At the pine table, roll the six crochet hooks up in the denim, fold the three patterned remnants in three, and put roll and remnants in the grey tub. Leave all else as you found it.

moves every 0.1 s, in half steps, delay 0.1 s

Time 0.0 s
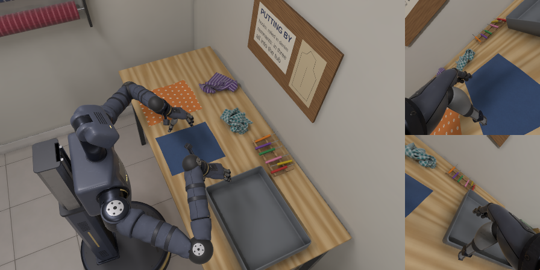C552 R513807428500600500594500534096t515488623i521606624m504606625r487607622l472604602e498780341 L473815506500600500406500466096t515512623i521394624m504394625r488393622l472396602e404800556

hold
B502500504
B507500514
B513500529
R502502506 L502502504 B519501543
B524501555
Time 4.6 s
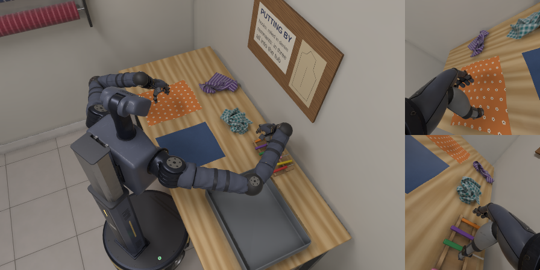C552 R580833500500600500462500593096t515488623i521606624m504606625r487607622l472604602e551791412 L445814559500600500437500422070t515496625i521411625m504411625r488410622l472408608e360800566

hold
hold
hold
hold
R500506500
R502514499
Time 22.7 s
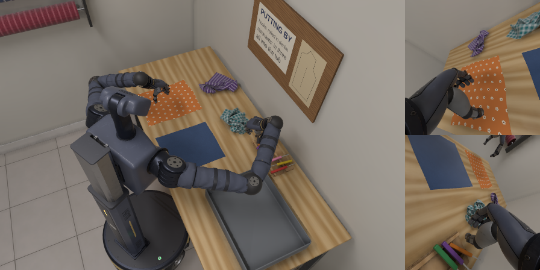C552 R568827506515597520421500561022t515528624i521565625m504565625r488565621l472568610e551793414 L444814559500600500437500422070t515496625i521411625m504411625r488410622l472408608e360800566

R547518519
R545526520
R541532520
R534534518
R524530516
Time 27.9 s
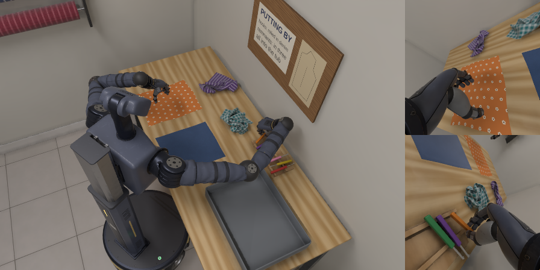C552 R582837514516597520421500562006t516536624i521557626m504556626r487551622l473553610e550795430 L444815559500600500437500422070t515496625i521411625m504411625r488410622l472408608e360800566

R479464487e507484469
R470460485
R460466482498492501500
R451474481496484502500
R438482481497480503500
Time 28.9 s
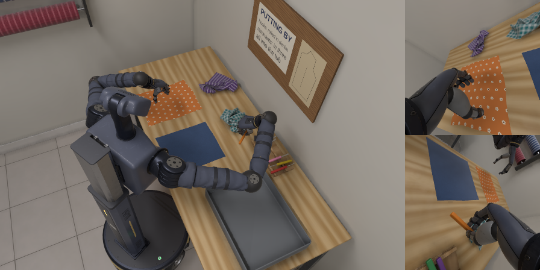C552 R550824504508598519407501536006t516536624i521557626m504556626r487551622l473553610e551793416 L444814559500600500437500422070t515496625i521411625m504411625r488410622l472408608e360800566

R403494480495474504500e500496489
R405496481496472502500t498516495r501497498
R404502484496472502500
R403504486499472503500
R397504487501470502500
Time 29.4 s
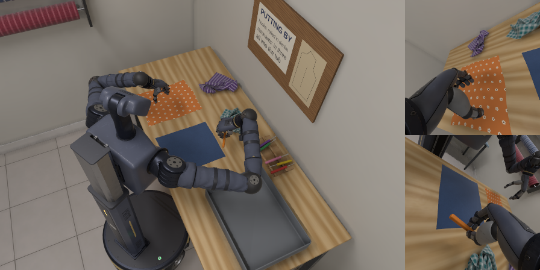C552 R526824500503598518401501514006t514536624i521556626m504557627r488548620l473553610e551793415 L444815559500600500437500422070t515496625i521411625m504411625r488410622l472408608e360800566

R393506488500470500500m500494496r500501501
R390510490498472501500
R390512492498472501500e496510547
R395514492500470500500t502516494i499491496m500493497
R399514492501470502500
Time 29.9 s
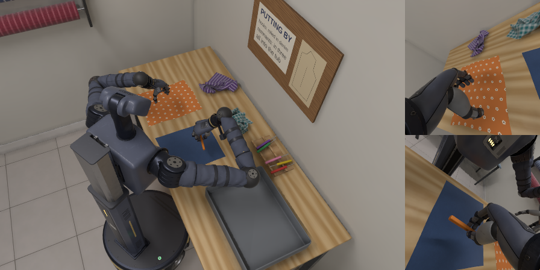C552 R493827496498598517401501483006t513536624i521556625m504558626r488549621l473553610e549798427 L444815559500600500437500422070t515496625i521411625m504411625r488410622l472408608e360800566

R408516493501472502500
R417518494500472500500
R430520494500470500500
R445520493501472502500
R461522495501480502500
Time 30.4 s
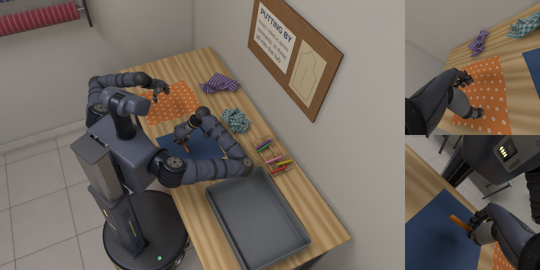C552 R474831495494598517409501459006t514536624i521556625m504558626r488549621l473553610e546802440 L444814559500600500437500422070t515496625i521411625m504411625r488410622l472408608e360800566

R474526494500486500500
R482532494
R489538494
R492532497
R497524499
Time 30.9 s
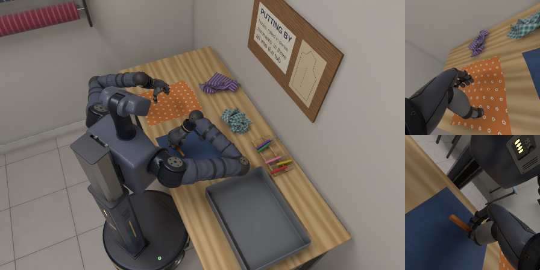C552 R468840493492598516412501452006t514536624i521556625m504558626r488549621l473553610e542807444 L444814559500600500437500422070t515496625i521411625m504411625r488410622l472408608e360800566

R500514500t503515495r500499499
R500504500
hold
Rr500501501
hold
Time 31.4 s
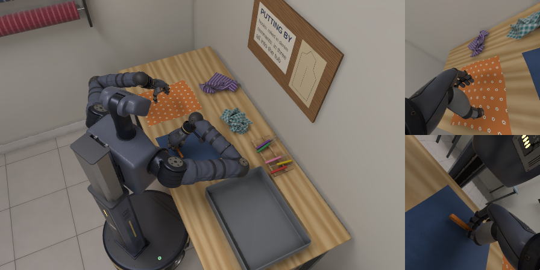C552 R467842493492598516412501452006t515536624i521556625m504557626r488548620l473553610e542809444 L444814559500600500437500422070t515496625i521411625m504411625r488410622l472408608e360800566

R500502500500502500500
R502504499500504500500
R502508499498508501500
R502510499497510499500
R504512498497510499500
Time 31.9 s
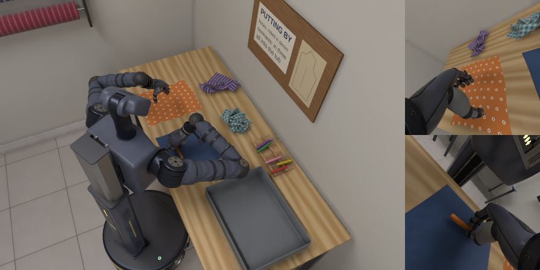C552 R467844493493599516410500456006t515536624i521556625m504557626r488548621l473553610e542810443 L444814559500600500437500422070t515496625i521411625m504411625r488410622l472408608e360800566

R504512498499510498500
R502510499500510500500
R500506500500506500500e504496494
hold
R500500500500502500500
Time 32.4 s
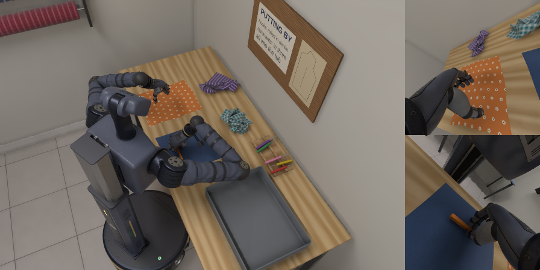C552 R468846493495599515407501462006t515536624i521556625m504557626r488548621l473553610e543810440 L444814559500600500437500422070t515496625i521411625m504411625r488410622l472408608e360800566

hold
R502500499500500500500
Rt501512496i499493497m500496498
R500500500t500504499i500497499m500498499
Rt500499500i500501500m500501500r500501500l500501500
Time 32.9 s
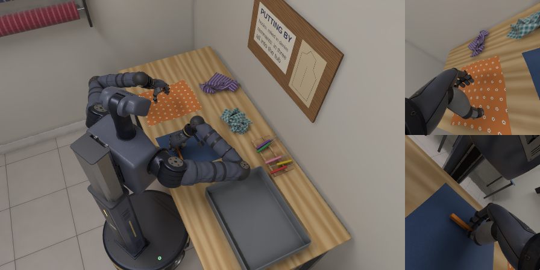C552 R468846493495599515407501463006t515536624i521557625m504557626r488548621l473553610e543810440 L444814559500600500437500422070t515496625i521411625m504411625r488410622l472408608e360800566

Rt500498500i500502500m500502500r500503500l500503500
Rt500497500i500503500m500503500r500504500l500504500
Rt500496500i500504500m500504500r500505500l500505500
Rt500495500i500506500m500506500r500511500l500509500
Rl501507500
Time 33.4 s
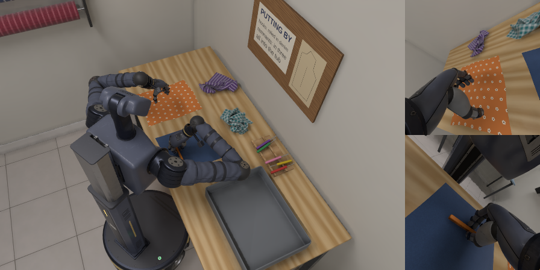C552 R468846493495599515407501463016t514531625i521561625m504562626r488553621l473558610e543810440 L444814559500600500437500422070t515496625i521411625m504411625r488410622l472408608e360800566

Rr499510501l500507500
Rl500505500
hold
hold
R500490500r500501500
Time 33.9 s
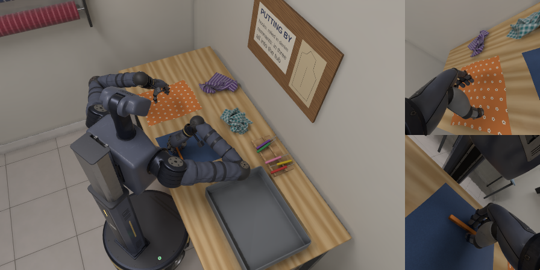C552 R468846493495599515407501463022t515528624i521565625m504566626r487565622l473568610e543810440 L444814559500600500437500422070t515496625i521411625m504411625r488410622l472408608e360800566

R500480500t500497500i500504500m500503500r500504500l499504500
R503468501500502500500t500488500i500512500m500512500r500511500l500511500
R510460502498506501500r500511500l500511500
R531452507497514499500
R555450512496520500500
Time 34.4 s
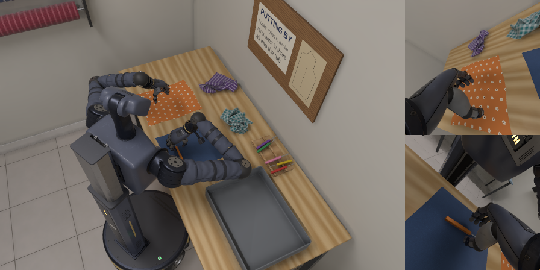C552 R470838494495599515406500466043t514518625i521576625m504576626r487576622l473579610e544807441 L444815559500600500437500422070t515496625i521411625m504411625r488410622l472408608e360800566

R576454516496524500500
R588462518496526500500
R588474518496528500500
R584488515496530500500
R583494511498530501500e510482452
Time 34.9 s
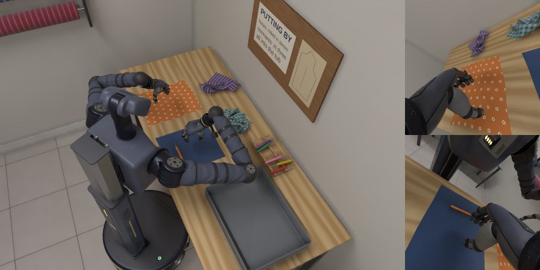C552 R491828498498599512401499490046t514516624i521577625m504577626r487578622l473580610e548800431 L444814559500600500437500422070t515496625i521411625m504411625r488410622l472408608e360800566

R585496506498532501500
R588496504497532499500
R590496503497532499500
R591496501498532501500
R592496498498532501500
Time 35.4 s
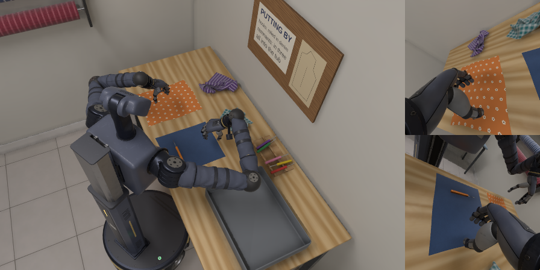C552 R516827499501600509402499520046t514516624i521577625m504577626r487578622l473580610e550796419 L444814559500600500437500422070t515496625i521411625m504411625r488410622l472408608e360800566

R594498497497534499500
R594498497497534499500
R591498499498532501500e500488480
R590498497498532501500e501488487
R588498498497532499500e501488493
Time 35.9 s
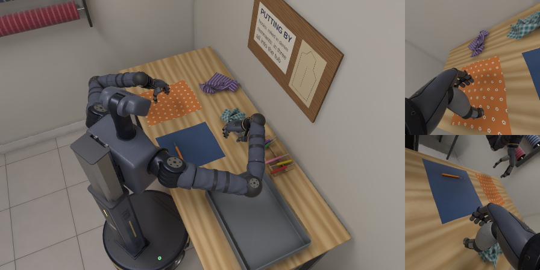C552 R541827499502600507413498549046t514516624i521577625m504578626r487578622l473580610e550793411 L444814559500600500437500422070t515496625i521411625m504411625r488410622l472408608e360800566

R585498497497532499500
R580498499498532501500
R576498501498534501500
R572498500497532499500
R567502500497530499500
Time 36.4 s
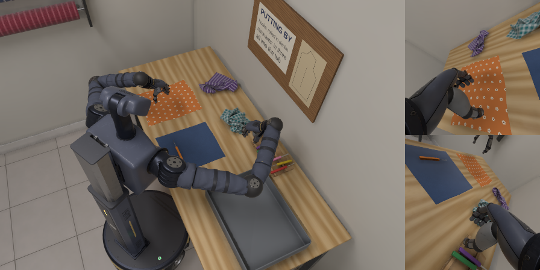C552 R563826498502600504432499573046t514516624i521577625m504578626r487578622l473580610e551791410 L444815559500600500437500422070t515496625i521411625m504411625r488410622l472408608e360800566

R564512503499520498500
R561526505499508498500
R554542505
R545550505
R529546501
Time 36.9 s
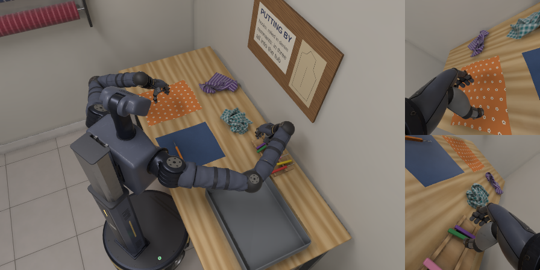C552 R580833499503600502441500581046t514516624i521577625m504577626r487578622l473580610e551792416 L444815559500600500437500422070t515496625i521411625m504411625r488410622l472408608e360800566

R511538500
R502532499
R500526500e499504498
R500518500
R500510500
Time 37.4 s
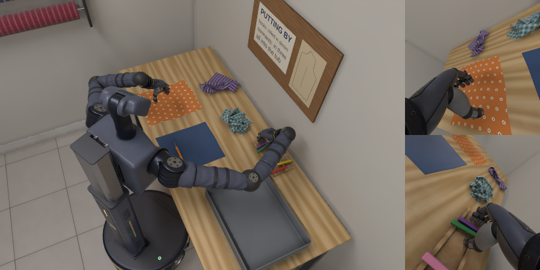C552 R583842499503600502441500581046t514516624i521577625m504578626r487578622l473580610e550796419 L444815559500600500437500422070t515496625i521411625m504411625r488410622l472408608e360800566

hold
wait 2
R500500500t501506500i500495500m500494499r500495500l500497500
hold
Rt500506500i500495500m500494500r500495500
Rt500505500i500495500m500495500r500495500l500497500
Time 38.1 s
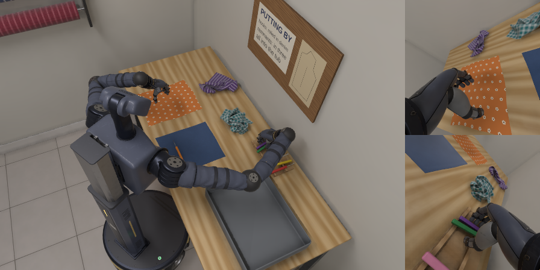C552 R583843499503600502441500581038t515520625i521573625m504573625r487574622l473577610e550796419 L444814559500600500437500422070t515496625i521411625m504411625r488410622l472408608e360800566

Rt500504500i500495500m500495500r500495500
Rt500504500i500495500m500495500r500495500l500497500
Rt500504500i500495500m500495500r500495500l500497500
Rt500505500i500495500m500495500r500495500l500497500
Rt500505500i500495500m500495500r500495500l500496500
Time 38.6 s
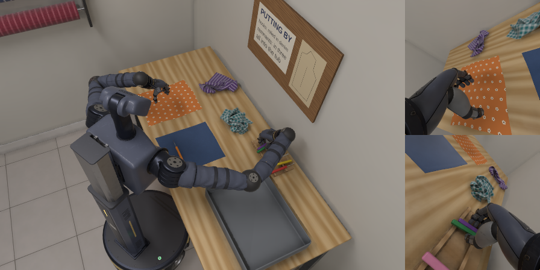C552 R583843499503600502441500581023t515527625i521565625m504565625r487565622l473573610e550796419 L444814559500600500437500422070t515496625i521411625m504411625r488410622l472408608e360800566

Rt500502500i500499500m500499500r500494500l500494500
Rt500507498i500498499m500499499l500490500
Rt501513496i500495498m501498498r500498499
Rt501518494i499491497m501496498r501498499
Ri499490497
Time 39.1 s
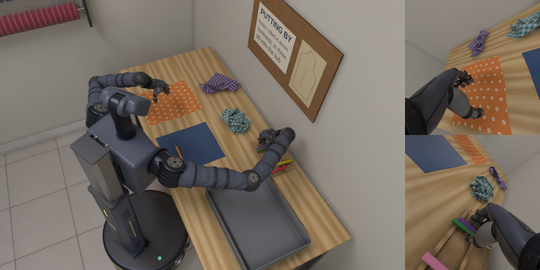C552 R583843499503600502441500581020t516529625i521564626m504563625r487560622l472562610e550796419 L444814559500600500437500422070t515496625i521411625m504411625r488410622l472408608e360800566

Ri499489497m500495499l500498500
hold
Rm500495498
Rm500495498
hold
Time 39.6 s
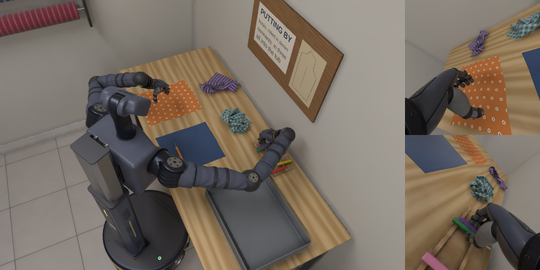C552 R583843499503600502441500581019t516530624i520564626m504563625r488560622l472560610e550796419 L444814559500600500437500422070t515496625i521411625m504411625r488410622l472408608e360800566

Ri500489497
hold
hold
hold
hold
hold
Rt500516495
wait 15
Rt499516495
hold
hold
Rt500516495
hold
hold
hold
hold
hold
hold
Rr500499499
hold
hold
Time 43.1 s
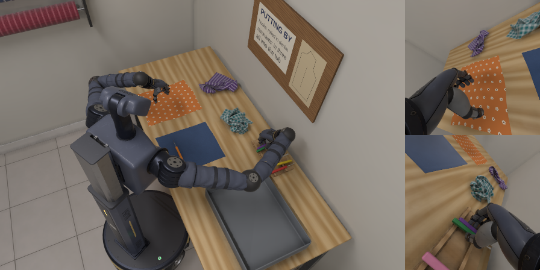C552 R583843499503600502441500581019t515529624i521564626m504563625r488561621l472559610e550796419 L444814559500600500437500422070t515496625i521411625m504411625r488410622l472408608e360800566

hold
Rr499500500
hold
hold
Rr500499500
Rr501499500
hold
hold
Ri500489496r500499500
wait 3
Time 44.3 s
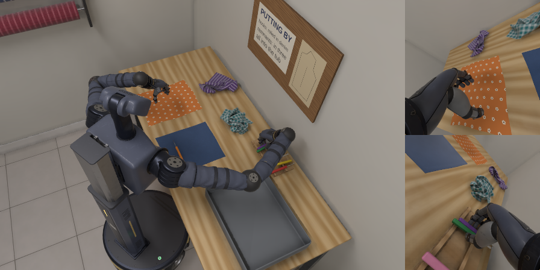C552 R583843499503600502441500581019t515529624i521563625m504563625r487561621l472559610e550796419 L444814559500600500437500422070t515496625i521411625m504411625r488410622l472408608e360800566

Ri499490497
hold
Rt501516496
hold
hold
hold
Rt501517495
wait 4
R498496501
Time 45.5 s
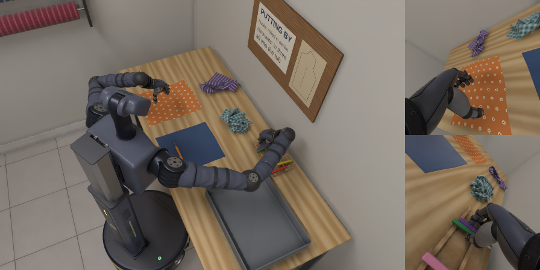C552 R583843499503600502441500581019t515529624i521563625m504563625r487561622l472559610e550796419 L444814559500600500437500422070t515496625i521411625m504411625r488410622l472408608e360800566

R497492499
R497488499t502517495
R497484499
R497482497
R497484497
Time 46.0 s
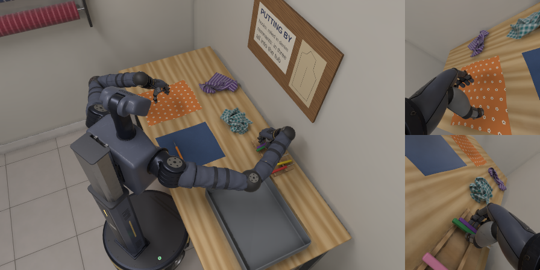C552 R582841499503600502441500581019t515529624i521563625m504563625r487561622l472559610e550795418 L444814559500600500437500422070t515496625i521411625m504411625r488410622l472408608e360800566

R497486499
R498490501
R498494501
hold
hold
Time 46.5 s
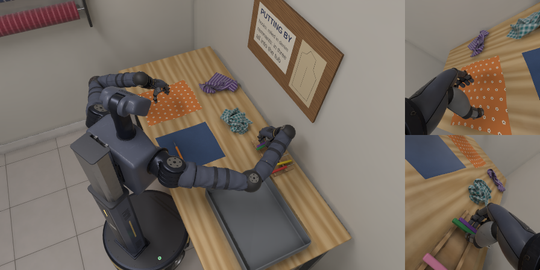C552 R581838499503600502441500581019t515529624i521563625m504563625r487561622l472559610e550794418 L444814559500600500437500422070t515496625i521411625m504411625r488410622l472408608e360800566

hold
hold
hold
Rm500496499
hold
hold
Rt501516495m500495498
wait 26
Ri500489497
hold
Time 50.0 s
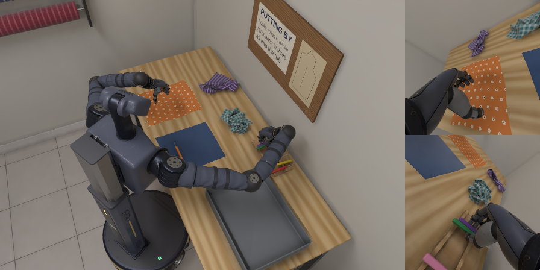C552 R581838499503600502441500581019t515529624i521564625m503563625r487561622l472559610e550794418 L444814559500600500437500422070t515496625i521411625m504411625r488410622l472408608e360800566

hold
hold
hold
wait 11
R493488499
R486476497
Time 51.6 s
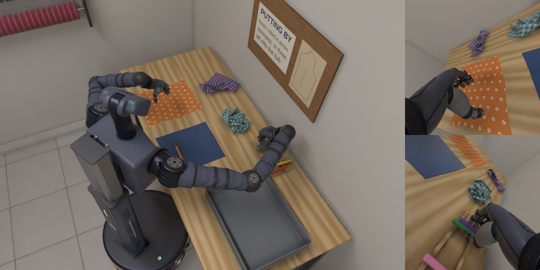C552 R581838499503600502441500581019t515529624i522563626m504563625r487561622l472559610e550794418 L444814559500600500437500422070t515496625i521411625m504411625r488410622l472408608e360800566

R477466497
R468460496
R461464495501494502500
R455474495501488502500
R449482497500478500500
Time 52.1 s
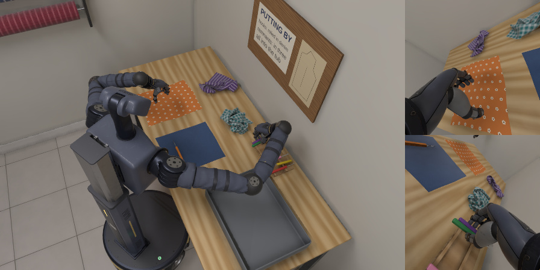C552 R573829498503600503439500579019t515529624i522563626m504563625r487561622l472559610e551792413 L444814559500600500437500422070t515496625i521411625m504411625r488410622l472408608e360800566

R445486497500470500500
R438488498500468500500e501492497
R431488496498468501500
R429488497500468500500
R427492496501468502500
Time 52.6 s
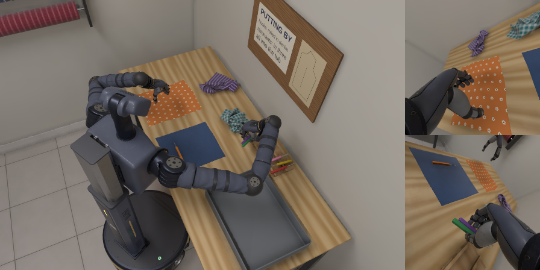C552 R556825497503600503420501559019t515529624i522563626m504563625r487561622l472559610e551791412 L444814559500600500437500422070t515496625i521411625m504411625r488410622l472408608e360800566

R425494497499468503500
R423494497498466501500
R423496497500468500500
R422498496501468502500t502516496
R420500495501468502500
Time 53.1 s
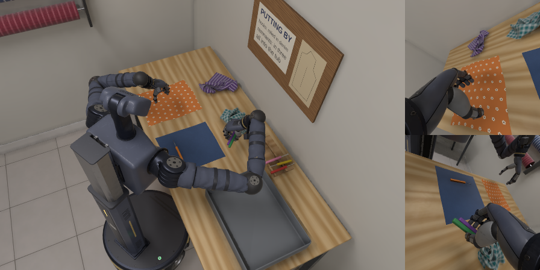C552 R536824496502600504405501532019t515529624i522563626m504563625r487561622l472559610e551792414 L444815559500600500437500422070t515496625i521411625m504411625r488410622l472408608e360800566

R413502495501468502500i499489496
R407506496500468500500e499506524
R403508495500468500500t501516495e499506529
R400510494501468502500m501495498
R400512494501468502500
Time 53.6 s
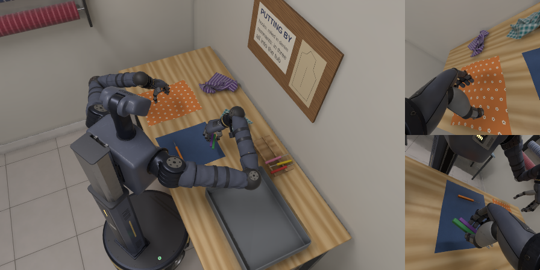C552 R511825495500600505400500502019t515529625i521563625m504563625r487561621l472559610e551794420 L444814559500600500437500422070t515496625i521411625m504411625r488410622l472408608e360800566

R404512494503468501500
R409514495503468501500
R417514494501468502500
R426516494500468500500
R439518493502468499500
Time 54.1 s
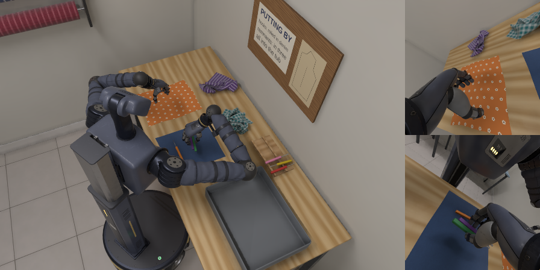C552 R486829493498600506404500472019t515529625i521563625m504563625r487561621l472559610e548799434 L444814559500600500437500422070t515496625i521411625m504411625r488410622l472408608e360800566

R451518492501468502500
R466520492501478502500e488508529
R478524494500488500500
R485528495
R488530496i500490497
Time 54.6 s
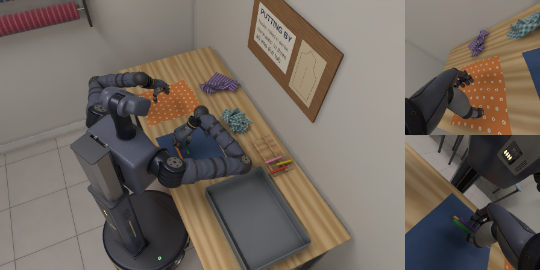C552 R476835492497600506412500453019t515529625i521563625m504563625r487561621l472559610e544803444 L444815559500600500437500422070t515496625i521411625m504411625r488410622l472408608e360800566

R492526497m500495498
R497520499
R499512498t502516495
hold
hold
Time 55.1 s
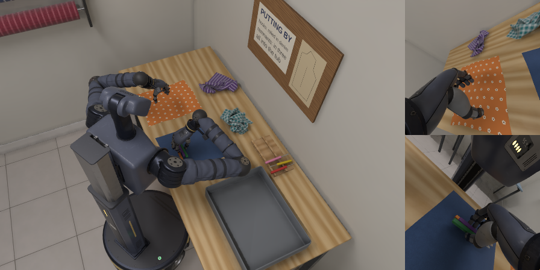C552 R474840491497600506412500453019t516529624i522563625m504563625r487561621l472559610e543806443 L444814559500600500437500422070t515496625i521411625m504411625r488410622l472408608e360800566

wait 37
R500502500
R501506502
R501506502
R500506500
R502506499
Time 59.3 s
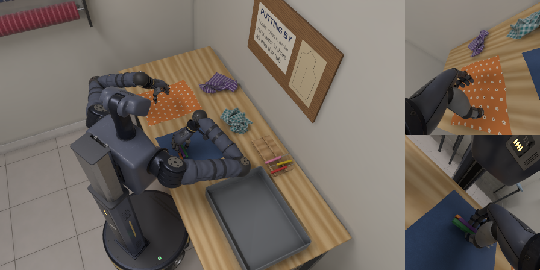C552 R474841491497600506412500453019t516529624i522563625m504563625r487561621l472559610e543807443 L444814559500600500437500422070t515496625i521411625m504411625r488410622l472408608e360800566

R502506499
R500504500
hold
hold
hold
hold
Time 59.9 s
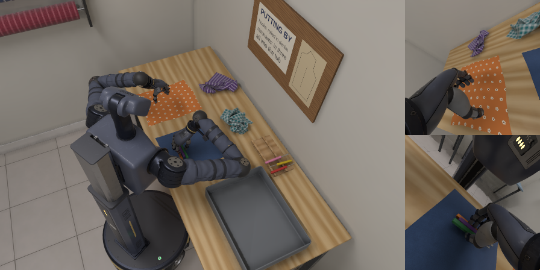C552 R474843491497600506412500453019t516529624i522563625m504563625r487561621l472559610e543807443 L444814559500600500437500422070t515496625i521411625m504411625r488410622l472408608e360800566

hold
Rt501509498i499494499m500497499
Rt500501500i500499500m500499500
Rt500499500i500501500m500501500r500502500l500502500
Rt500498500i500502500m500503500r500503500l500503500
Rt500497500i500504500m500504500r500505500l500504500
Rt500495500i500505500m500506500r500509500l500508500
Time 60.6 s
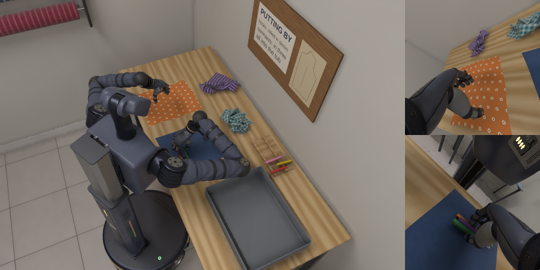C552 R474843491497600506412500453023t516527625i522565626m504564626r487562621l472561610e543807443 L444814559500600500437500422070t515496625i521411625m504411625r488410622l472408608e360800566

Rt500497500l501509500
Rl500508499
hold
Ri499500500
Rl500501500
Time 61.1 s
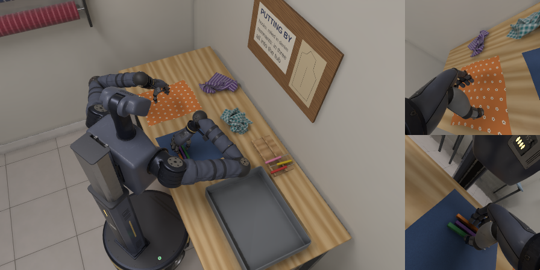C552 R474843491497600506412500453032t516523625i522570626m504570626r487571621l472572609e543807443 L444814559500600500437500422070t515496625i521411625m504411625r488410622l472408608e360800566

hold
Rt499500500
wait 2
R500490500
R502480499t500506500i500494500m500495500r500496500l500496500
R504468500500502500500m500494500r500495500l500495500
R512462502500506500500t500503499i500498499m500499499r500495500l500495500
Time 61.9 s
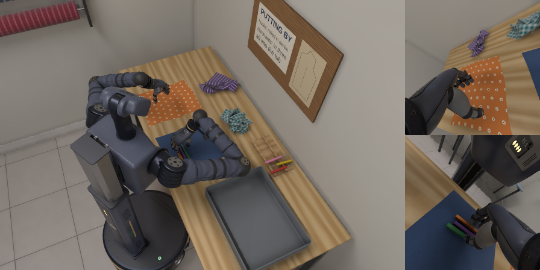C552 R475840491497600506412500453026t515526625i521567626m504568626r487569622l472571609e543806443 L444814559500600500437500422070t515496625i521411625m504411625r488410622l472408608e360800566

R528456505500516500500t501508498i500495499m500498499
R546454507500526500500t500501500i500499500m500499500
R565456505498532501500
R576462505498534501500
R578474504500534500500
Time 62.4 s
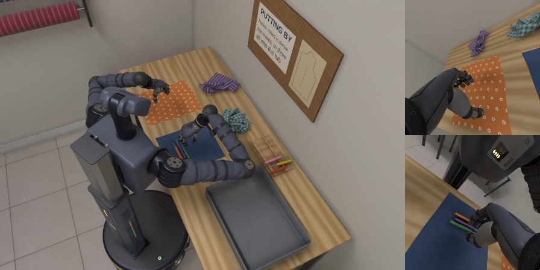C552 R487828493498600506404500472020t515530624i521564625m504565625r487565621l472567609e547800437 L444814559500600500437500422070t515496625i521411625m504411625r488410622l472408608e360800566

R577484503500532500500e514476440
R579492497498532501500
R582496494497532499500
R582500489497532499500
R588498487498532501500
